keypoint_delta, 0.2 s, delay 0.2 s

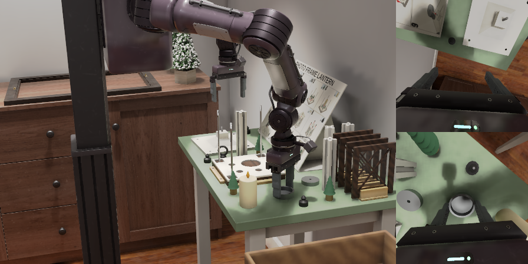R 213 662 1487, 0 100 0, -62 0 -79, 58. L 93 546 2088, 0 100 0, -90 0 -43, 110. Base. Camera 682, -1 31 95, 100 4 0

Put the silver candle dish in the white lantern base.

R499491500496500493508501508 L500500500 B500500500
